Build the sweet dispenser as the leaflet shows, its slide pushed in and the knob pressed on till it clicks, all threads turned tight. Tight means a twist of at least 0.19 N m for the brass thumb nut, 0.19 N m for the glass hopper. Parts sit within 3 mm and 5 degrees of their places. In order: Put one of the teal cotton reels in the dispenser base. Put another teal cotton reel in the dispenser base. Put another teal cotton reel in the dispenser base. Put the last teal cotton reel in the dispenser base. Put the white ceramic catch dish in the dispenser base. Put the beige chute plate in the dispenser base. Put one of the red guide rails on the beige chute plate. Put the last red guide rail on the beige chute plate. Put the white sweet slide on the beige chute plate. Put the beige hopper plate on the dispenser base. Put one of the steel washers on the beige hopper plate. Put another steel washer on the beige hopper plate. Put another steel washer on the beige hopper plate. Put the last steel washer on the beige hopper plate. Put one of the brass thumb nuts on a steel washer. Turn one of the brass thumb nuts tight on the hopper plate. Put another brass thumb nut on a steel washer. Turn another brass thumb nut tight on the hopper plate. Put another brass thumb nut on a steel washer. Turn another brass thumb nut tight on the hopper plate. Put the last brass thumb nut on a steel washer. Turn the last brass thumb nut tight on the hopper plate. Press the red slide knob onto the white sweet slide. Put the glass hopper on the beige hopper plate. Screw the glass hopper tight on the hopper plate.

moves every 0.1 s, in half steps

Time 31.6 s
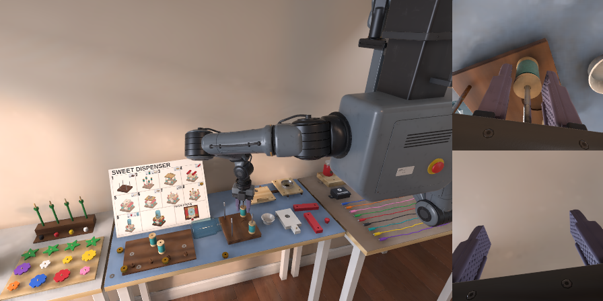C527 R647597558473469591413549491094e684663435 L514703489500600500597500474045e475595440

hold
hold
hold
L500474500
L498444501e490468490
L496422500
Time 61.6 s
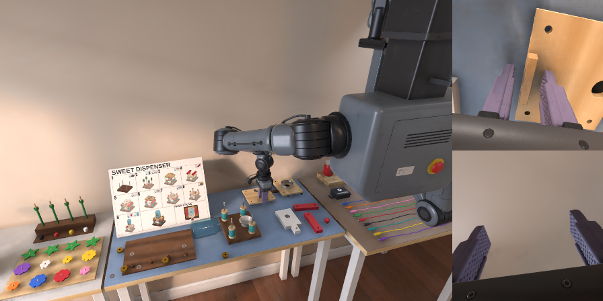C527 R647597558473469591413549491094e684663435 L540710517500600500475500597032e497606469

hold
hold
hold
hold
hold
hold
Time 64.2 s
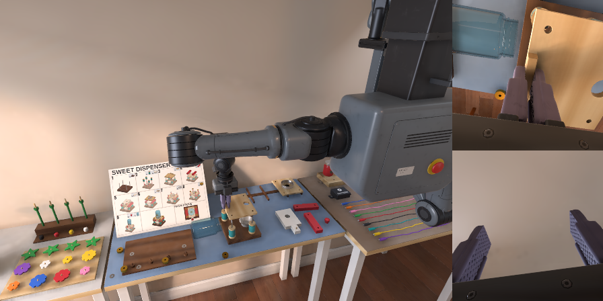C527 R647597558473470591413549491094e685663435 L494681469500600500596500528009e469582407

hold
hold
L502504504
L502510504
L501512502499502498500
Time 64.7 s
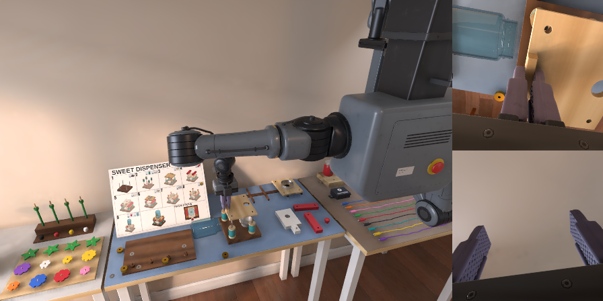C527 R647597558473469591413549491094e684663435 L494683469500600500596500528009e469582408

L500510500
L500506500
hold
hold
R500500500
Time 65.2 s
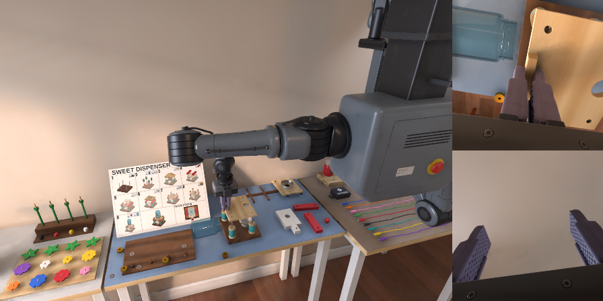C527 R647597558473470591413549491094e684663435 L494684469500600499596500527009e469582409

L501504502
L501522502
L502540499
L502546499
L501544502
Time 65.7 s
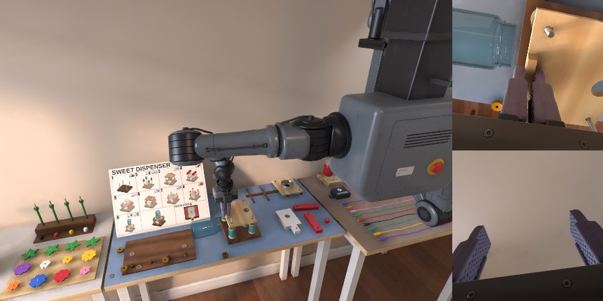C527 R647597558473470591413549491094e685663435 L494692469500600499596500527009e469584411

L501530502500500500500
L501512502500500500523
L501506502
L501504502503500501500
hold
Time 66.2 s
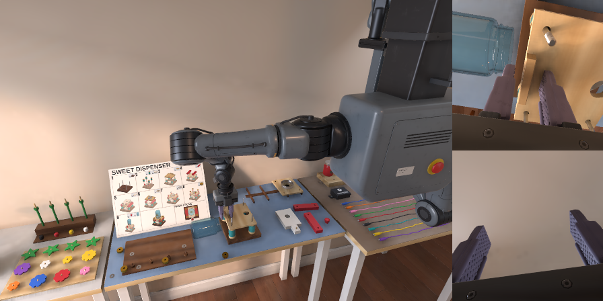C527 R647597558473470591413549491094e684663435 L494695469500600499596500527032e469585414

hold
hold
hold
hold
L500474500
L504448500
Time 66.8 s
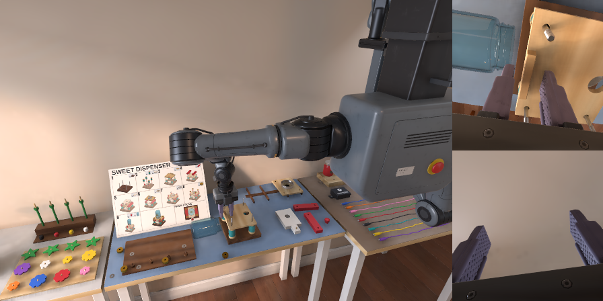C527 R647597558473469591413549491094e685663435 L494691469500600499596500527032e469584413

L523438501
L549444503500502500516
L580472510
L604502513500502500500e503498582
L620518513e510504608
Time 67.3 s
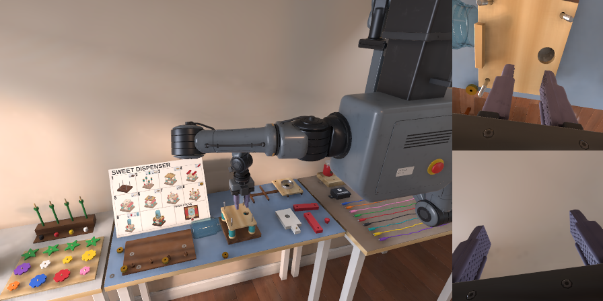C527 R647597558473469591413549491094e684663435 L514684471500600500597500526036e470583420

L622520512500504500500
L626522510
L626520512500504500500
L626520512
L626520512499502498500e583530630
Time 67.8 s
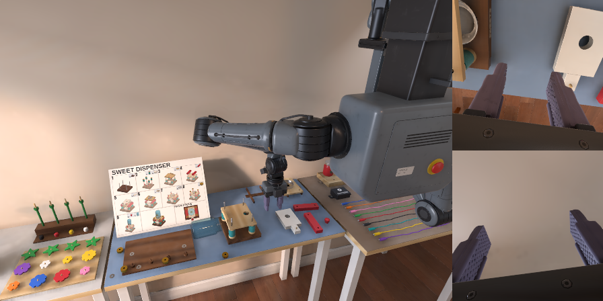C527 R647597558473469591413549491094e684663435 L549689475499600500597501523048e481590455

L626520512499502498500
L625520513500504500500
L628522511e622522603
L624520511502502499500e628510588
L608516511502504499500e614514562
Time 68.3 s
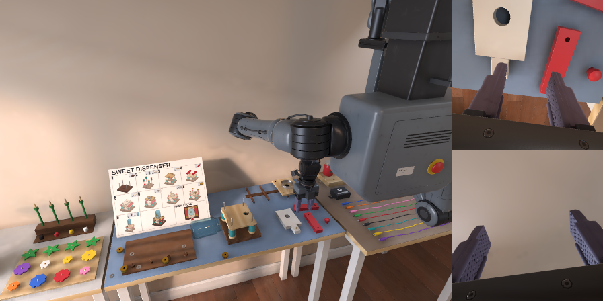C527 R647597558473469591413549491094e684663435 L583695478500600500598500520048e513597485

L587516506
L556524504
L527530504
L508520502
hold
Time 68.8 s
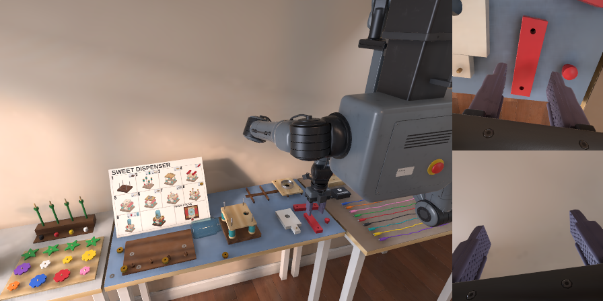C527 R647597558473469591413549491094e684664435 L593701479500600500598500520048e527602490

L500500500
hold
L499504498
L499520498
L499536498
L499542498
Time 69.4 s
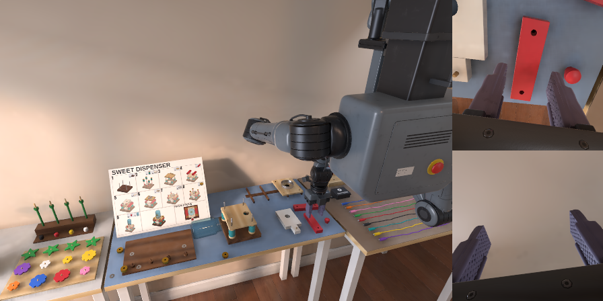C527 R647597558473469591413549491094e685664435 L593705479500600500598500519048e527605489

L500540500500502500500
L498534501
L500524500
L500518500
L500518500
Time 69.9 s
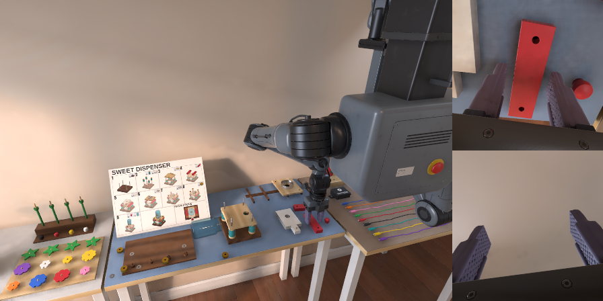C527 R647597558473469591413549491094e684664435 L593713479500600500598500519048e528610488

L500514500
L500510500
hold
hold
L500500500500500500473
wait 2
